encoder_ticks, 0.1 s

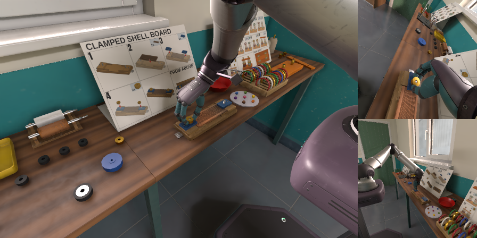R joints -45 65 -59 110 -79 -81 39, 468 116 52, 0 0 -100, 22 98 0, 19, tips 15 30 124, 24 64 125, 6 64 125, -10 43 56, -22 42 51. Torso joints 640. Base. Camera 125 453 446, 59 -50 -64, -63 -77 2
1531,2786,1376,3303,1148,1128,2495,19,15,30,124,24,64,125,6,64,125,-10,43,56,-22,42,51,640,0,0,2048

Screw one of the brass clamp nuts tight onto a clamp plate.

1422,2736,1383,3448,1376,1355,2723,3,18,52,116,22,55,122,6,54,121,-10,43,56,-21,42,51,640,0,0,2048
